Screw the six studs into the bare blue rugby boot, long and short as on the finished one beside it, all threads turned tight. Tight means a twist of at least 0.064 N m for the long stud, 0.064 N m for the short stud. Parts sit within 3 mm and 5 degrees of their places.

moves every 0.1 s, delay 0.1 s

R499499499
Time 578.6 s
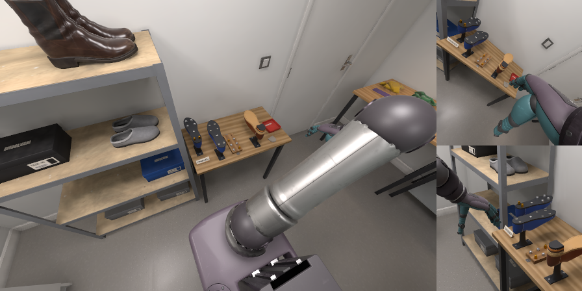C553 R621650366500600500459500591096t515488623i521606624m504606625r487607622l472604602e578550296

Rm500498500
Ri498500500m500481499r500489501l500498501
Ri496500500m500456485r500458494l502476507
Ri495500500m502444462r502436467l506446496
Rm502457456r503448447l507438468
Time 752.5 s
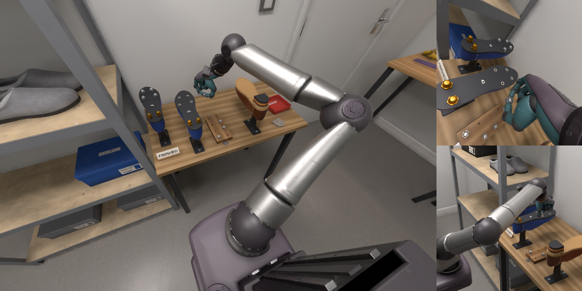C553 R488603392500600499418501557005t517532606i518560608m506545562r490542556l478542551e579565319

R440498525e450499536
R441500524e450502534
R449503521
R459508517501501500500
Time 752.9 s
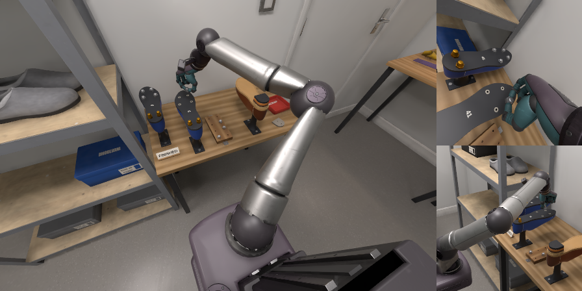C553 R469603400500600499418501557005t517532606i518560608m506545562r490542556l478542551e563564331

R472513511
R484515506
R492512503
hold
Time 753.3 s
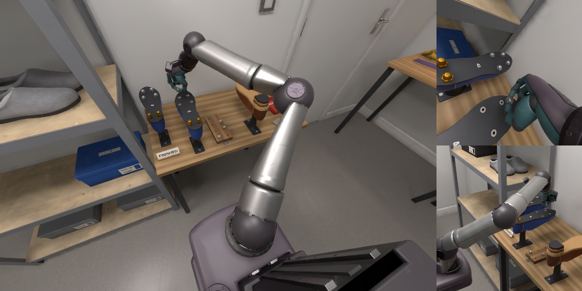C553 R460607404501600500419501558005t517532606i518560608m506545562r490542556l478542551e554565337

hold
hold
hold
R501506499i502491495r500501500
R501512499t500507497i502490495
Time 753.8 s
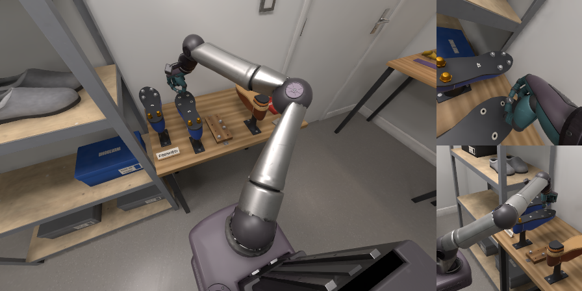C553 R459608405500600500419500558005t517532606i518560608m506545562r490542556l478542551e553566337

R501514500
R501512500t500508496
R500508499
R501506499
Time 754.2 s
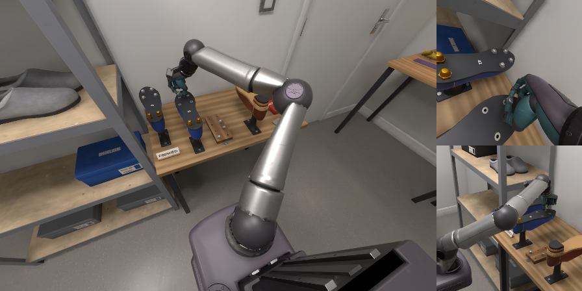C553 R459612405500600500419500558005t517532606i518560608m506545562r490543556l478542551e554567338

R501504499
R501503499
R500502499
R500502499500504501500e501500500
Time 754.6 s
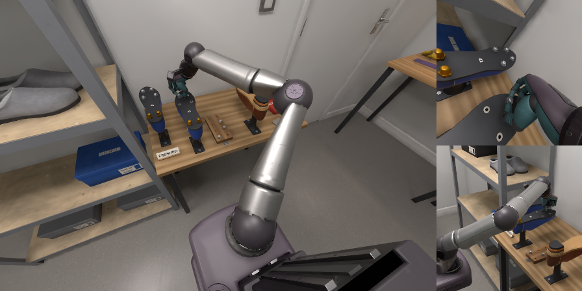C553 R459614405500600500419500558005t517532606i518560608m506545562r490543556l478542551e554567338

R501501499500521500500e493480487
R501501498500541500500
R502501498500557500500e460445464
R502501497500565500500
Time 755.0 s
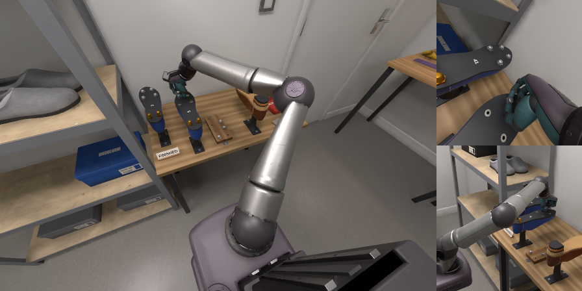C553 R459614405500600500426500567005t517533606i518560608m506545562r490543556l478542551e552562335

R502501497501570501500e438463474
R502500497501573500500
R502500497502575500500e434496500
R502500497502574500500
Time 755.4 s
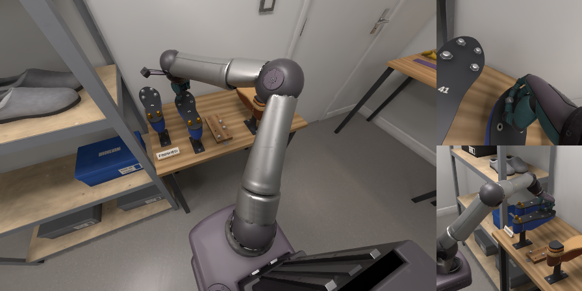C553 R460614404500600498497502600005t517533606i518561607m506545562r490543556l478542551e534548326

R502499496502559499500
R501497497501537499500
R502496497
R502495498
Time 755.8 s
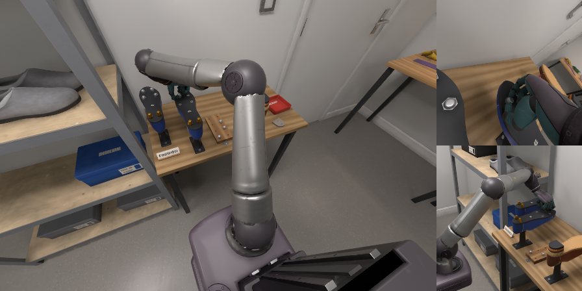C553 R460614404500600500560500580005t517532606i518560608m506545562r490543556l478542551e518551328

hold
hold
hold
R501498498t500505497i501493496
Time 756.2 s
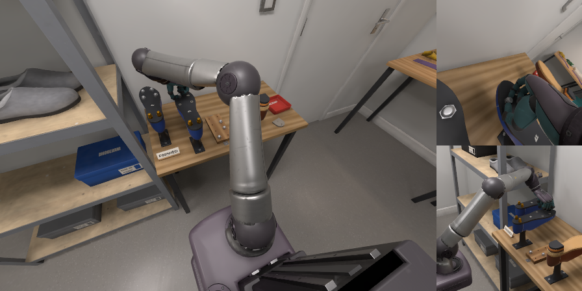C553 R460614403500600500565500576005t518532607i518560608m506545562r490543556l478542551e516551328

R500500498501496500500t500501499i500498499
R500500499501477500500t500498500i500502500e521493495
R500500499500455500500t500496501i500504500
R501500500500438500500t499494501i499506500m500500501r500500501l500499501
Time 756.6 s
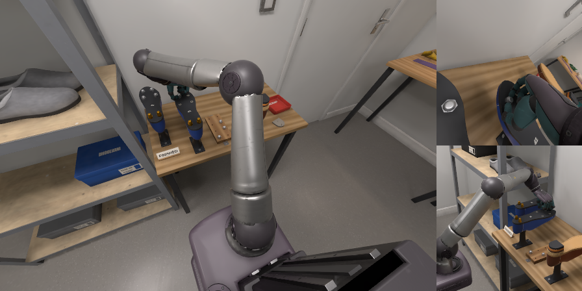C553 R460614404500600500555500584007t518531606i518562608m506545562r490543556l478542551e517550328

R501499500500430500500t499495500i499506499m500499505r500498504l501498503e563495492
R500499500500427500500t500498499i500503499m500499508r500499503l501498506
R500499500501427501500m500499508r500498506l500499503e568527517
R500497501501429501500t500501500i500499500m500500506
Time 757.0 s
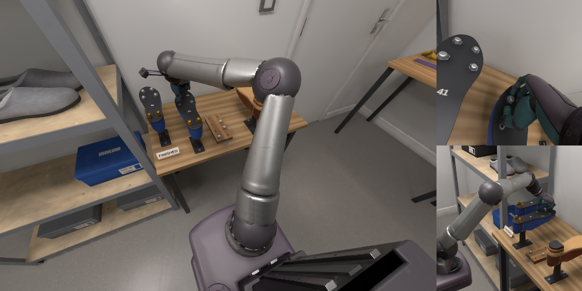C553 R460615404501600498493502600015t517526607i517567608m506544567r490542559l478540554e535548326

R500497502501431502500t500501500m500500504r500500504l500500502e555560539
R500496502501431502500m500500503r500500502
R501497502501431502500t500501500i500499500r500500503l501499504e519576547
R501498501500443502500t500505500i500495500
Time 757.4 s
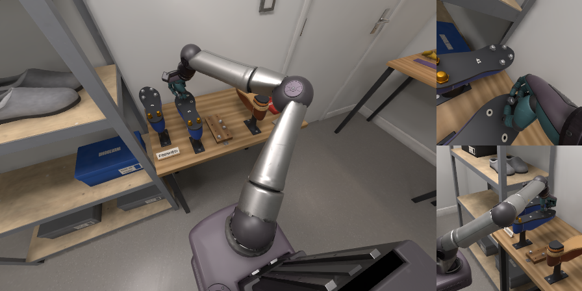C553 R459615404502600499425502566013t517527606i517567608m506544573r490541564l478540557e552564336

R501500500500463502500
Ri500495500
Rt500502500i500495500
R500499499i500497500
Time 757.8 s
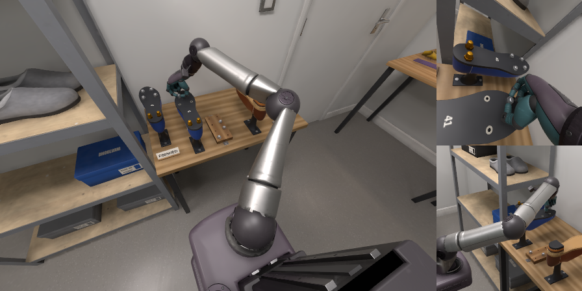C553 R459614404500600500402500521006t517532607i518562608m506544574r490541566l479539559e553579345

Rt500497499i500499499
R501499499500513500500t501501498i501496497m500500499r500500499l500500499
R501499499500535500500t501506497i502493496m500500497r500500497l500500497
R502499498501554500500t501508497i502491496l501500497e503444464
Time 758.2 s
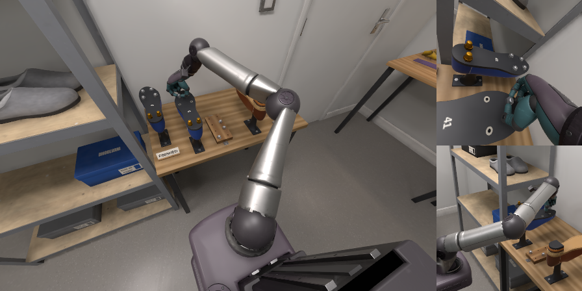C553 R459614404500600500404500527006t518531606i518561607m506544573r490541565l479539559e553579345

R502499498501564500500m500500497r500500497
R502500497501568501500t501508497i501490496m500500497r500500497l501501498
R502500497501569501500i501490495m500500497l500500498e450437457
R502500497501571501500m500500497r500500497l500500498
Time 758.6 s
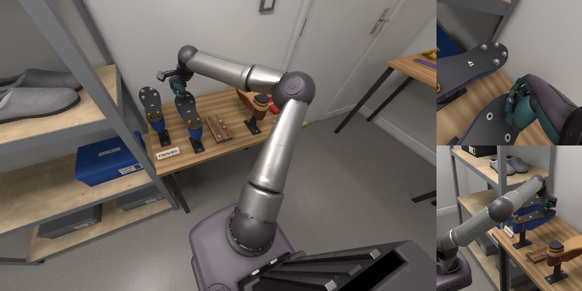C553 R459614404501600499443502582005t518533606i518561608m506544569r491541562l479540556e550559333

R502499497502573501500m500500497r499500497l500500498e435471480
R502499497502575500500m500500497l500501498
R501499497502576500500t500507497m500500497r500501497l500501498e432506507
R501498496502570499500t500505498i501493497m500500499r500500499
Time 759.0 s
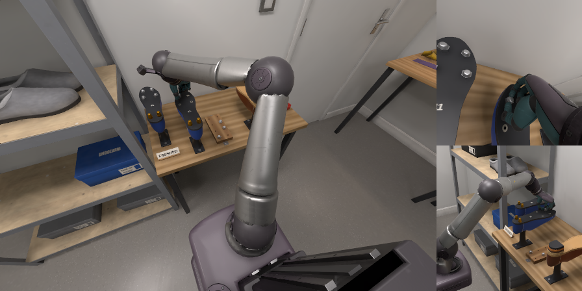C553 R460615404500600498519502598005t519533606i518561608m506544566r490541559l479540553e531547325

R501498497502549499500t500501499i500498499m500500501r500500501l500499501
R501499497502520499500t500499500i500502500m500500502
R501499498501483499500t500496501i500504500e515494495
R502499499500454500500t499495500i499505500
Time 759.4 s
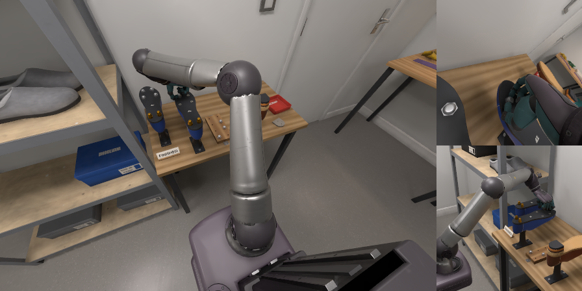C553 R460614403500600500563500578005t519533606i518561608m506544566r490541559l478540553e516551328

R502499501500436500500e557487487
R501499501500429500500m500500502r500500502l501500502
R500499500501427500500m500500505r500500503e566510505
R499498500501427500500t500500501m500500506r500500504
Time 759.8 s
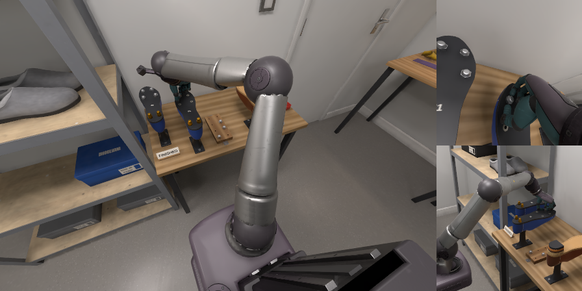C553 R460615404501600498500502600012t518528606i517566608m506544568r490541560l479539555e530547325

R500497501501428501500l500500502e564547532
R500497502501429502500r500500502
R501497502501430502500r500500502l500500502e538575548
R501497502501430503500t500503500i501497500m500500502r500500503l500500503
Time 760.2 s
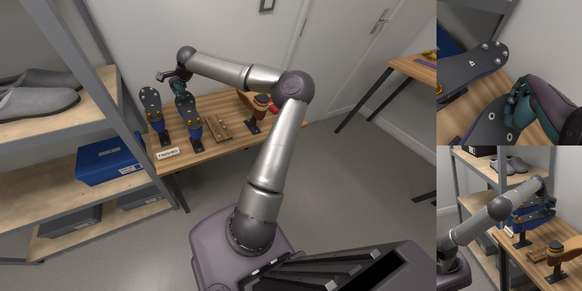C553 R459615404502600499436503577012t518528607i517566608m506544573r490541563l479539557e549558333

R501498501500445503500t500505500i501495500
R501499500500463502500
Ri500495500
Ri500495500
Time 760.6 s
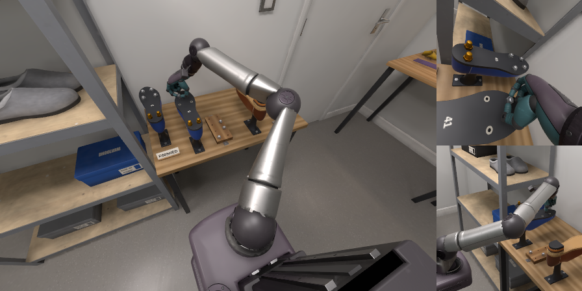C553 R459614404500600500402500520006t518532607i518562608m506544575r490541566l478539559e553578345

Rt499499499i500497499m500500499r500500499
R500500499500499500500t500503497i501495496m500500497r500500497l501500498
Rt501507496i502492495
Rm500500497r500500497l501501497
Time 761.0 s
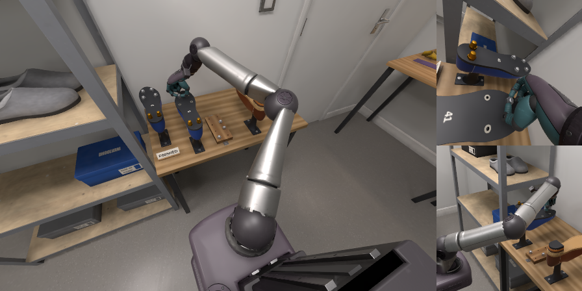C553 R459614404500600500401500516005t518532606i518561608m507544573r490541565l479539559e552579346

R501499499500502500500t501508497i502490496m500500497r500500497l501500497
R501499499500518500500m500500497r500500497
R502500498500539500500m500500497r500500497l500500498e510464476
R502500498501556500500i501490495m500500497r500500497l500500498
R502501498501565500500e486431455
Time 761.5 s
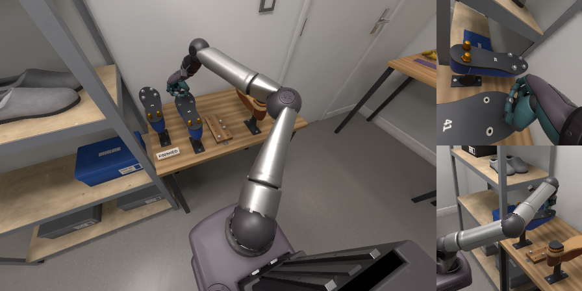C553 R459614404501600500405501532005t518533606i519560608m507544569r490540561l479539555e554575343

R502501497501568501500m500500497r500501497l500501498
R502501497501570501500e449438457
R502501497501572501500m500500497l500501498
R502500497501574501500e434472479
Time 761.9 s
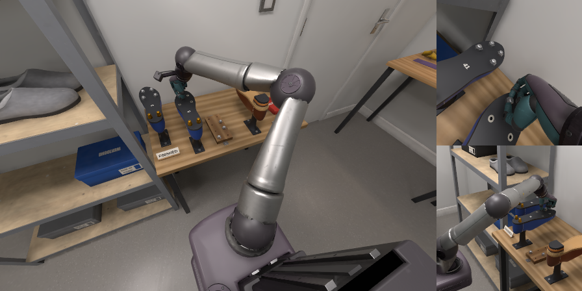C553 R459615404501600499451501587005t518533606i518561608m507544565r490541558l479540553e546554330

R502500497502575500500m500501498r499501499l500501499
R502499497502576500500e433506507
R501499496502566499500t500504498i501494497r500501500
R501499497502544499500t500501500i500499500m500499501r501499500l500499500
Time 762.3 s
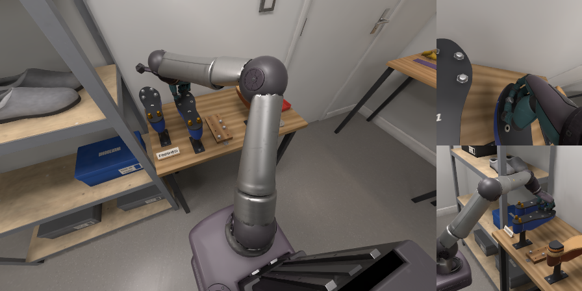C553 R460614404499600498529502596005t519533606i518561608m507545563r490542557l478541551e525547325

R501499497501512499500t500498500i500502500
R501500498501476499500t500495502i500504500e520492493
R502500500500449500500t499495500i499505499
R502499500500434500500i499503500e558490489
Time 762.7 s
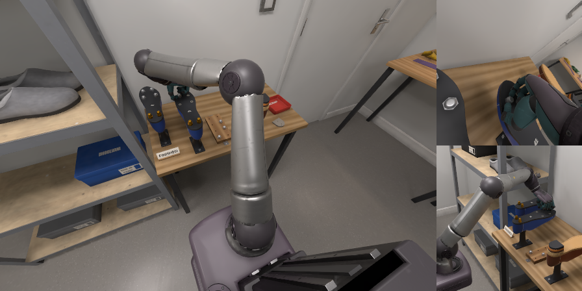C553 R460615403500600500553500585008t519531606i518563608m507544564r491541557l478541551e519549327

R501499500500429500500m500500503r500499502l501500502
R500499500501428500500i500501500m500500506r499501505l501499503e565515509
R499498501501429501500m500500506r499501505
R500498502501430502500m500500504r499500503e561552536
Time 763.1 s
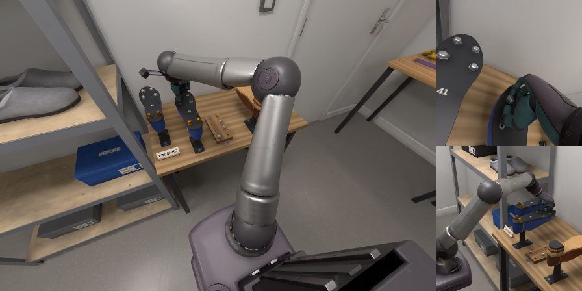C553 R460615404501600498482502598012t518527606i517566607m507543567r491540559l479540553e537548325

R500497502501431502500r500500502l500500502
R500497502501430502500i500501501r500499501e532576549
R500497502501432502500t499504501i500496501m500500504r500499504l500500505
R501499501500447502500
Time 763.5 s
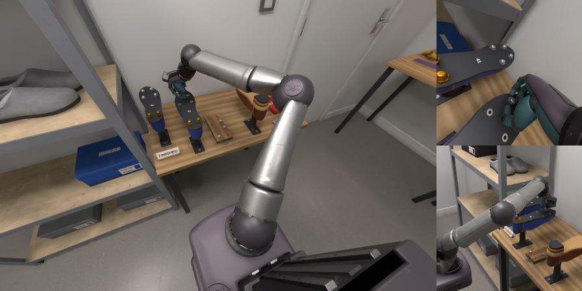C553 R459615404502600499419502558013t518527606i517567607m507543570r490541562l479540556e553565337

R501500500500466502500t500504500i501495500r500500503
R501500499500482501500i501495500
Rt501502500i501495500
R500499499t500502500i500500499
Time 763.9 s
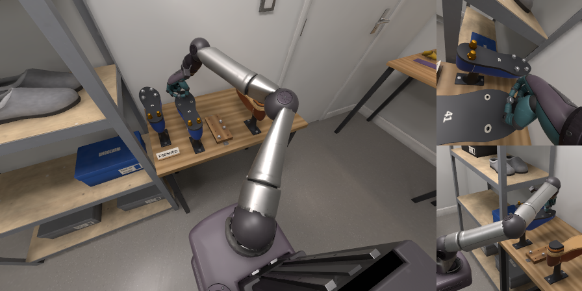C553 R459615404500600500401500515006t517532606i518562608m507543574r490540566l478539560e552579346

R500499499500502500500t500499499i500498498
R501499499500521500500t500503498i501494497m500500498r500500498l501500498e510485489
R501499499500543500500t501506497i502490496m500500497r500500497
R502499498501559500500t501508497m500500497l501500497e504441461
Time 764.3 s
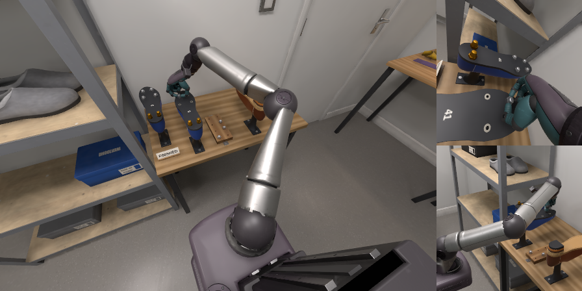C553 R459615404500600500402500518006t518532606i518561608m507543574r490540566l479539559e552579345

R502499497501566501500t501509496i502490495m500500497r500500497
R502500497501568501500m500500497r500500497l500500498e466429451
R502500496501569501500i501489495m500500497l500500498
R502500496501570501500m500500497r500500497l500500498e439453465
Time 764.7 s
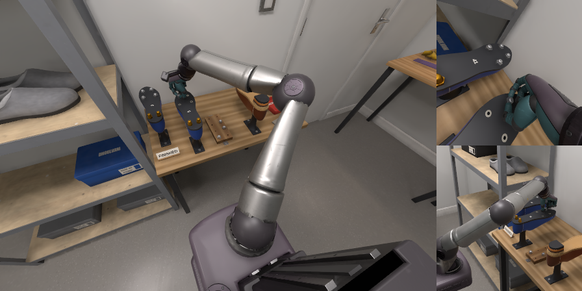C553 R459615404501600499434501575004t517533606i519561608m507543570r490540562l479540556e550558333

R502498497502573501500m500500497l500501498e435471478
R502498497502575500500
R502497497502576500500m500500497r500501497l500501498
R501497497502564499500t501504498i501495498m500500499r500500499l500500499e443512511
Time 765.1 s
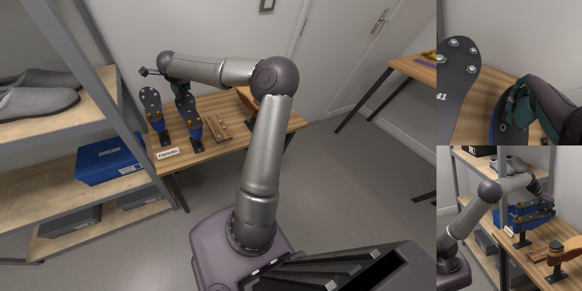C553 R459615404500600498496502600003t517534605i518560608m507543567r490540559l479540554e531547324

R501498497502542499500t499500500i500499500m500500501r500500501l500499501
Rt499498501i500502500
R502498498501508499500t499495501i499504500
Rt499494500i499505499m500500503r500500502l500500502
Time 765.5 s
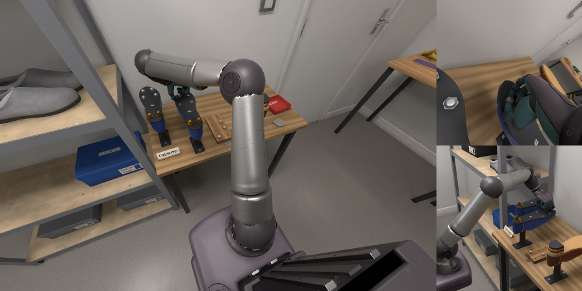C553 R460615403499600500558501581005t517533606i518562609m507543566r490540559l478540554e517549327

R501499499i499505499m500500505r500500503l501500503
Rt501498499i500503499m500500506r500500504l501499504
Rt501500500i500501500r500501503
Rm500500503r500500502l500500502
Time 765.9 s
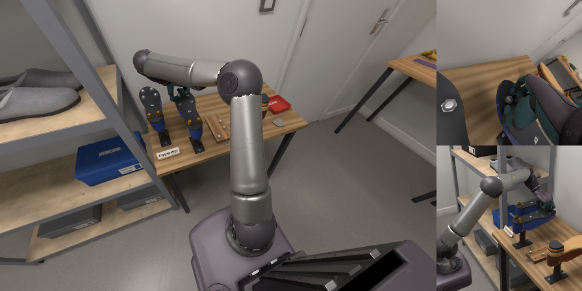C553 R460615403500600500560500580013t517527606i517567608m507543571r490540563l479539557e516550327

R501499500500487500500r500500502
R501499501500465500500l500500501
R501499501500445500500e549487487
R501499500500432500500
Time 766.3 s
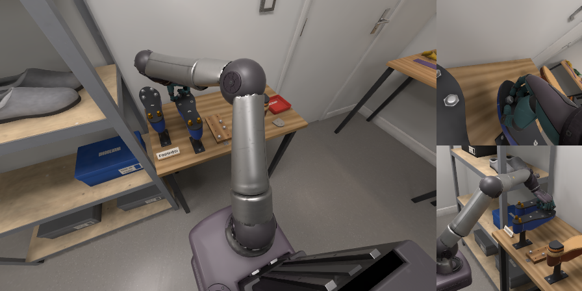C553 R460615404500600500549500587013t517527606i517567608m507543574r490540565l479539559e519548326

R501500500500428500500e566505501
R500499500501428500500
R500498500501430501500e565539528
R500498501501431502500
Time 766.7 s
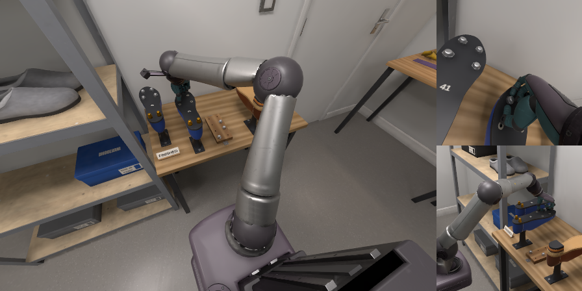C553 R459615404502600498476502597013t517527606i517567607m507543574r490540566l479539559e538548325

R501497502501431502500
R501497502501429502500i500500501e526577550
R501497501500431502500t500505500i500495500
R501499501500448502500
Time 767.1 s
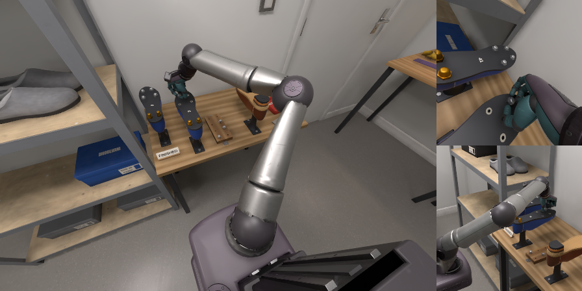C553 R459614404502600500416502553013t517527606i517567608m507543574r490540566l479539559e553567338

R501500500500468502500i501495500
R500500499500485501500i501495500
Rt500497500i501495500
Rt500499499i500498498
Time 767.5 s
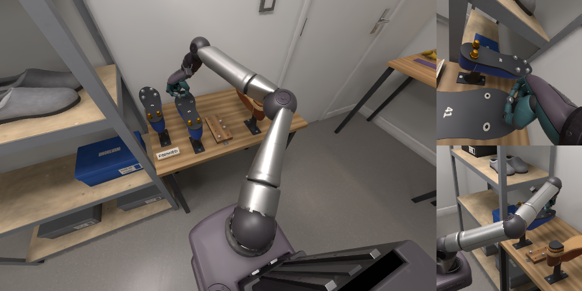C553 R459614404500600500401500511006t518532606i518562608m507543574r490540566l479539559e551580346

R501500499500504500500t500504498i500496497m500500497r500500498l500501498
R502499499500525500500t500508496i501493495r500500497l501500497e513481486
R502499498500547500500t501507497m500500497
R502499498501562500500t501508497i502490496m500500497r500500497l501501497e505438458
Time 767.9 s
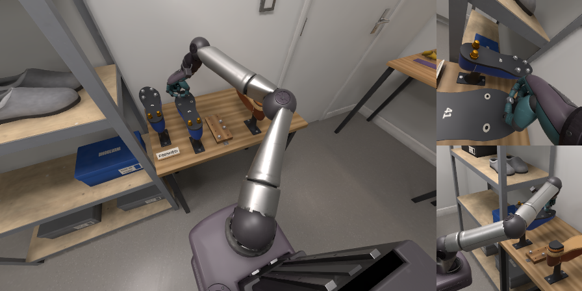C553 R459615404500600500401500512006t517532606i518560607m507543572r490540565l479539558e552578346

R502499497501567501500m500500497r500500497l500500498
R502500497501568501500m500500497l500500498
R502500497501568501500m500500497r499500497l500500498e449438455
R502500497501570501500
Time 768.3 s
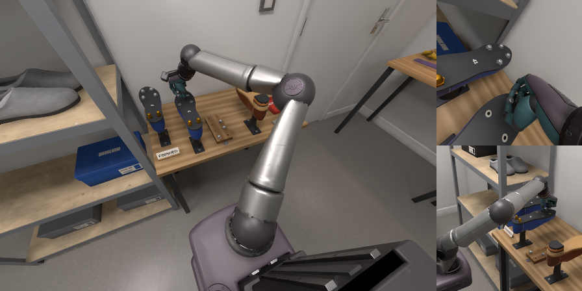C553 R459614404501600499435501576004t518533606i518561608m507543568r491540561l479539555e549558332

R502499497502573501500m500500497r500501497l500501498e435472478
R502499497502575500500
R501499496502575500500t500506498i501491496m500500498
R501499496502560499500t500503499i501496498m500501500r499500500e447511511
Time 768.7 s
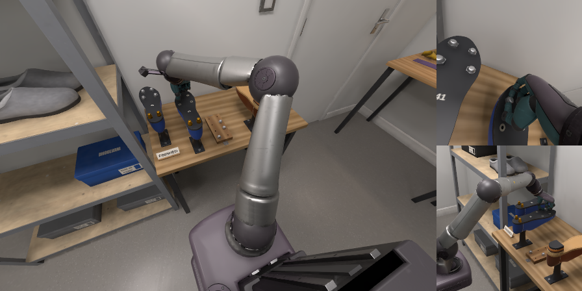C553 R460615404500600498507502600004t518533606i519561608m507543565r490541558l479540553e530546324

Rt500499500i500501500m500500502r499499501l500500501
R501499498501501499500t500497500i500503500m500500502
R501499499501468500500t499495500i499505500
R501499500500444500500e548489489
